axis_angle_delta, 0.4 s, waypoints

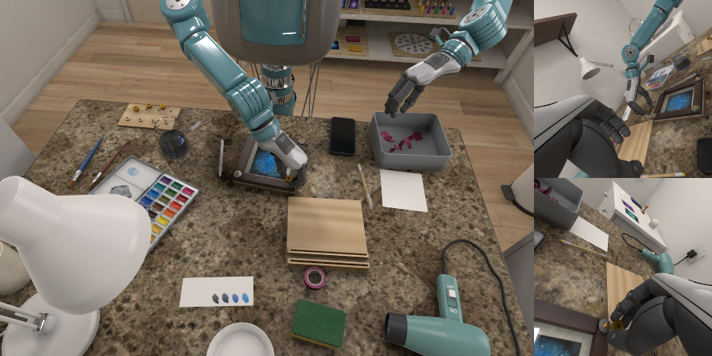R 608 93 63, 0 0 -100, 50 87 0, 11, tips 15 32 124, 24 57 126, 6 58 125. L 473 325 186, 22 -26 -94, -61 71 -34, 36, tips 14 -21 124, 21 -72 126, 4 -72 125. Base. Camera 1071 98 672, -60 -8 -80, -12 99 0

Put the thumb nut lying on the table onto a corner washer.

right position: -0.6 0.7 -0.6; gripper: 0.0; thumb: 0.1 0.8 -0.2; index: -0.1 -0.3 -0.1; middle: 0.0 -0.4 -0.2
left position: 0.0 0.0 0.0; gripper: 3.6; thumb: 0.0 0.0 0.0; middle: 0.0 0.0 0.0
base: 0.0 0.0 0.0
